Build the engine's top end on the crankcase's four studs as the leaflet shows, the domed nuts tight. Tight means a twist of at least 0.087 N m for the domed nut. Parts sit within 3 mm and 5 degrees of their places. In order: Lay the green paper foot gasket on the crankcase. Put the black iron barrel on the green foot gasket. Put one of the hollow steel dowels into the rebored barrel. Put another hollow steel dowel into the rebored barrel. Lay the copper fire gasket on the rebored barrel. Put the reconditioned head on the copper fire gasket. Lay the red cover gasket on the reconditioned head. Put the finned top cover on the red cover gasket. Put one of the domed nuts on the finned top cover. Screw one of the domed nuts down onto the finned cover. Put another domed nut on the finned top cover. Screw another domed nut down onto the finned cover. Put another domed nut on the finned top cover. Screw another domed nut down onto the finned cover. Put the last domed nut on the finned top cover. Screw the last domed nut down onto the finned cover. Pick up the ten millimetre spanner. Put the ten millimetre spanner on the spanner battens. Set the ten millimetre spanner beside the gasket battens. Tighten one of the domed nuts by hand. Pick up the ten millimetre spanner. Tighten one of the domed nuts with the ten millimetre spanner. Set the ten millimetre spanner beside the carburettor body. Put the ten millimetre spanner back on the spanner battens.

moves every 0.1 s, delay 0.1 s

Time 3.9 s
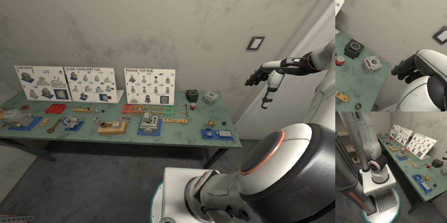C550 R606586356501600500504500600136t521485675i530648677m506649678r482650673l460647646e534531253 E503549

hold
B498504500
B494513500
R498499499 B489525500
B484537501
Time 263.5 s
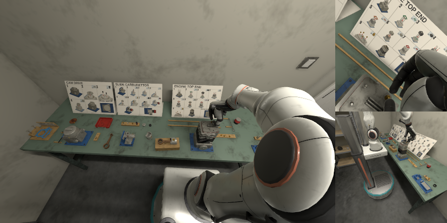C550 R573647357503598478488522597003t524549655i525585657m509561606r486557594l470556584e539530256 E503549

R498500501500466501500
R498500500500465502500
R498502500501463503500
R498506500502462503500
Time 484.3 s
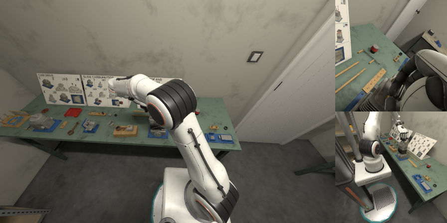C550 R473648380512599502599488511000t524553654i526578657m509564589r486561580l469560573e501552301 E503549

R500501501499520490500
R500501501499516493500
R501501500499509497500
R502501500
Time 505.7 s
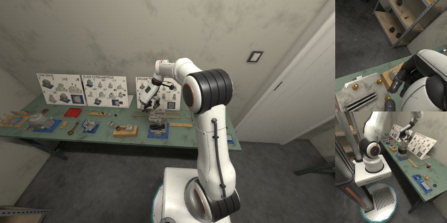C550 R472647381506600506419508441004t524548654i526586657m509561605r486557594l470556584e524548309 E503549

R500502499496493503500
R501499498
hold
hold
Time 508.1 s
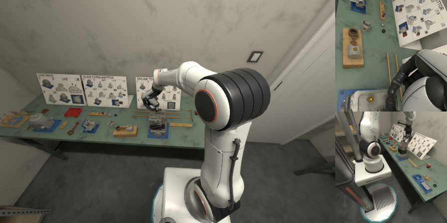C550 R473650381516598485424522562000t524555654i527577657m509562591r486559581l469559573e529536289 E503549

R502499499501527499500
R502499499501528499500
R503499499501528499500
R503499499501528499500
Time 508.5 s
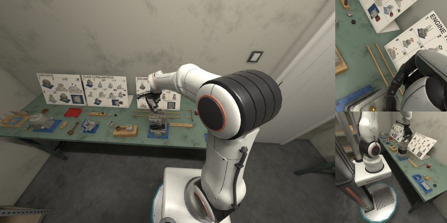C550 R473649381509598480457522588000t524555654i527577657m509564590r485561580l469559572e529535284 E503549

R503500498501528499500
R502500498501529499500
R502500498501531499500
R502500498502533498500
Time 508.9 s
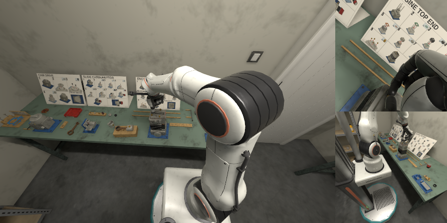C550 R473649381500598479498521598000t524555654i527577657m509564590r485561580l469559572e528534282 E503549

R502500497504534497500
R502500497507535495500
R501500497510535493500
R500501497510537491500
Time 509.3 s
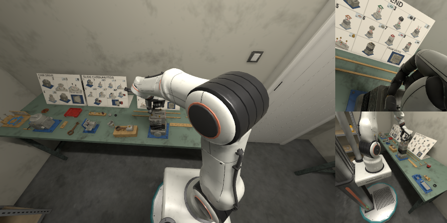C550 R473649380493599488547514587000t525555654i527577657m509564590r485561580l469559572e523536283 E503549

R500501498507541491500
R499503498505543491500
R499503499503541490500
R500503500501538490500
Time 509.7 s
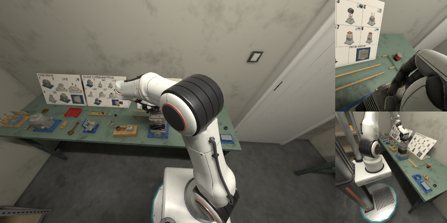C550 R473649380502600503589497545000t524554654i527577657m509564590r485561580l469559572e510543292 E503549

R500502500500534490500
R500502500499528490500
R500502500498522491500
R501502500498519492500
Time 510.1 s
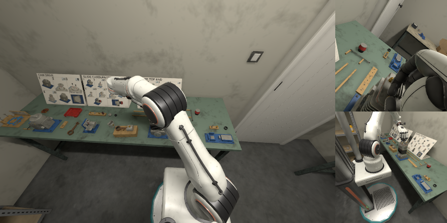C550 R473649380518598500598482496000t524553654i527577657m509564590r485561580l469559572e497558306 E503549

R501502500498513495500
R502502500499505498500
hold
hold
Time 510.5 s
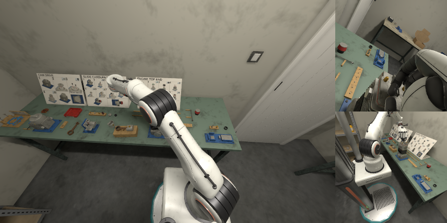C550 R473649380525597495594475478000t524553654i527578657m509564590r485561580l469559572e493567312 E503549

R502499499t501507497i501493496
R502496499t500501500i500499500
R502494499499499501500t500499500i500501500
R503493499499497502500t500499499i500502500
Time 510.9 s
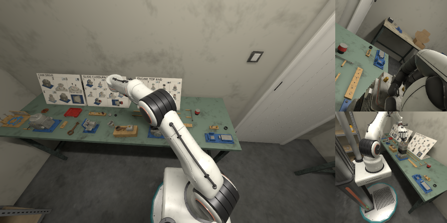C550 R473648380525597495594474478000t524553655i527577657m509564590r485561580l469559572e493567312 E503549

R503496498499490504500t501498499i500504500
R503498498500483508500t500497499i499505500m500500501r500500501l500500501
R502499497501480510500t501495500i499507500m500499506r500499502l500498504
R502498497500477510500t500496500m500498510r500497509
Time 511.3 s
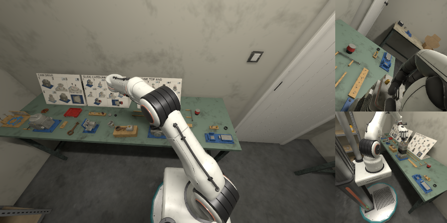C550 R474647380520598498598480492001t524550654i527581657m509564590r485561580l469559572e496560307 E503549

R502498498499470510500t500499500i499502499m500498511r501499507l500497508
R502498498498465510500t500501500m500500508r501499504l500499505
R503498498497461510500m500500505r501500503l500500505
R503497499495458510500m500500503r499500503l501500502
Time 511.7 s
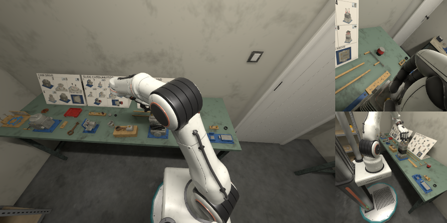C550 R474647380506600501594494534005t524547654i526585657m509561602r486559587l469556580e507546295 E503549

R502497500493456510500r499500503l501500502
R502497501492460509500m500500502r499500503l501500502
R502497502491465507500r500500503l501500502
R501497502490468506500
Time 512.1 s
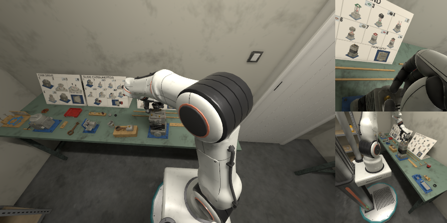C550 R473647380495599491556510582004t524548654i525585657m509561605r486558591l469556583e521536284 E503549

R501498502493468505500r500499502l501499501
R501498502498466503500
R501497501500466502500r500499501
R500498500500468501500
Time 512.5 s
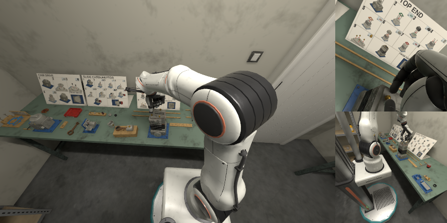C550 R473647380499598478510522597004t524548654i525585657m509561606r486557594l470556585e527535282 E503549

R500499500501469501500
R500498500501470502500
R500498500500471502500
R500498501500471501500
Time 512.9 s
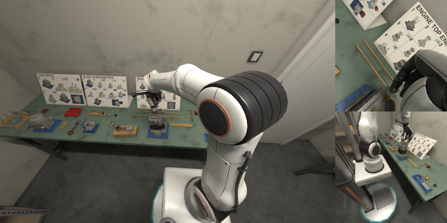C550 R473647381509598480465522591004t524548654i525585657m509561606r486557594l470555585e529534282 E503549

R500499500500471501500
R500499500499471502500
R500499500499470502500
R500498499499469501500
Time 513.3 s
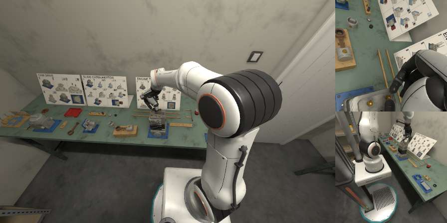C550 R473647381517598486429522567004t524548654i525585657m509561606r486557594l470555585e529535286 E503549

R499499499499468501500
R499499499499465501500
R500499498499462501500
R500499498499460502500
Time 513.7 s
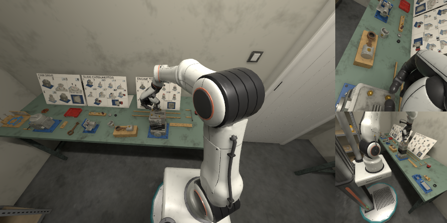C550 R473647382522597495406522526004t524548654i525585657m509561606r486557594l470555585e528538293 E503549

R500499499498460505500
R500499499497461507500
R501500499495461509500
R502505499492462511500
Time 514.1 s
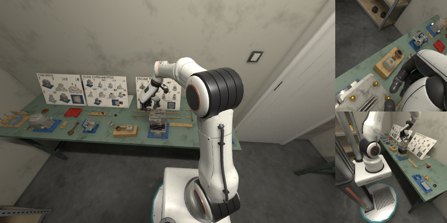C550 R472647382516598507407517468004t524548654i525585657m509561606r486557594l470555585e526543302 E503549

R502509500490465512500
R501507500492478508500
hold
hold
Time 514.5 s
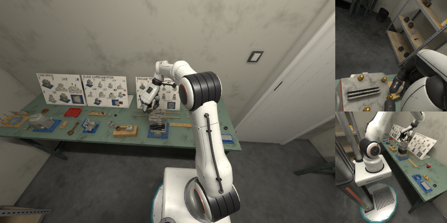C550 R472650381499600501431500427004t524548654i525585657m509561606r486557594l470555585e523553315 E503549

hold
R501500500t500502500i500497500
R501501500t500505500i500495500
R502501499
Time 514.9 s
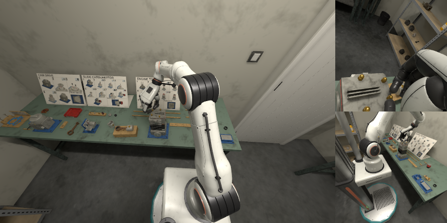C550 R471650381499600499432499427004t524548654i525585657m509561606r486557594l470555585e522554316 E503549

Rt500504500i501495500
R501499499t500498500i501495500
R500499499501503499500t500498500i500499500
R500499499505516494500t501503498i500497497m500500498r500500498l500500499
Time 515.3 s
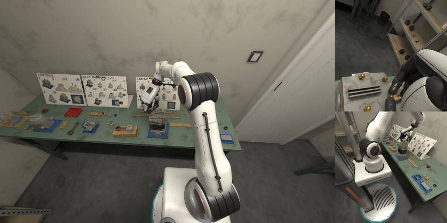C550 R472650381499600499432499427000t524552655i526580657m509561606r486557594l470555585e522554317 E503549

R501498498508529490500t501509497i501493496m500499495r500500496l500500496
R501497498508536489500t502512496i502490495m499499495l501501496
R501498499506538490500m500500495r500500496l501501496
R501498500504539492500i502490495m500500495r500500496l501501496
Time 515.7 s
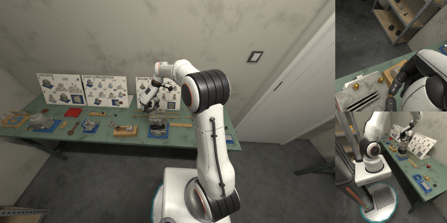C550 R472650382514599505411514457000t524553654i526579656m509561602r486557591l470556581e524546307 E503549

R502499500503539496500r500500496
R503499499502540499500t501510495m500500496r500501496l500501497
R504499499502539501500m500500496r500501496l500501497
R504499499502536501500
